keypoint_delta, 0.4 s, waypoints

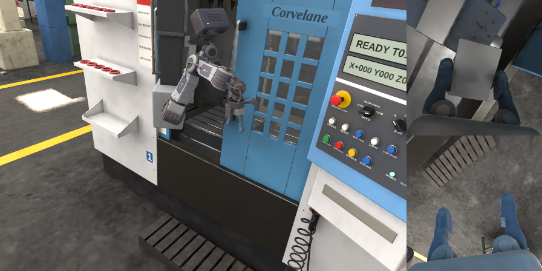R 174 535 1079, 9 100 1, 55 -4 -84, 72. L 250 773 1729, 35 93 -14, -35 -1 -94, 59. Base. Camera 1039, 3 48 88, 100 -6 0

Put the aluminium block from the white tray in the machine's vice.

R500500500 L597509602478498492508498455 B500500500
